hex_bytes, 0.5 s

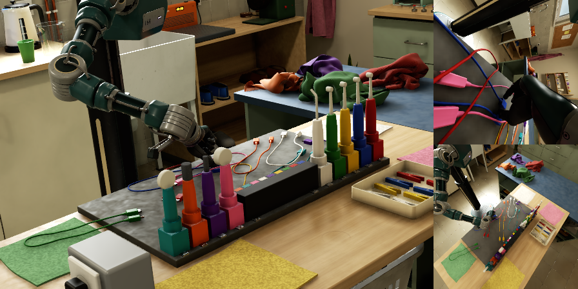R -70 678 1730, 55 82 16, -24 -3 97, 12, tips 15 28 124, 15 67 126, 7 44 74, -10 40 66, -21 39 60. Base. Camera 710, -3 34 94, 100 8 0

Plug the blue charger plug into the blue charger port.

800800800800800800F497D184E7FC80E7A78028008008008008008008008008008017FF7FD
